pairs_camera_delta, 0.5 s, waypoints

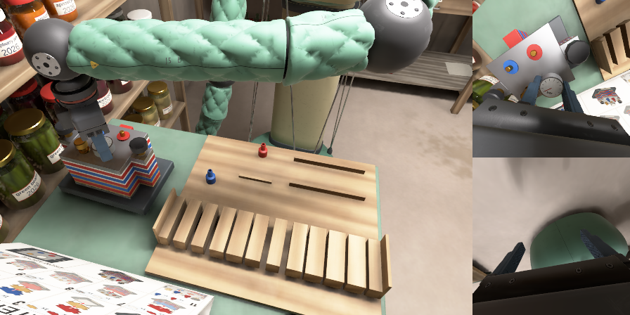R -100 126 1564, 46 43 78, -10 -84 53, 110. L -266 -21 624, 1 67 74, 49 64 -59, 41. Base. Camera 1441, -1 -67 -74

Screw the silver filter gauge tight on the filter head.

R: position x=+0 y=+0 z=+0 rotation rx=+0.0 ry=-0.1 rz=+0.1 | L: position x=+0 y=-1 z=+1 rotation rx=+0.4 ry=+42.9 rz=+47.3 grip=-6
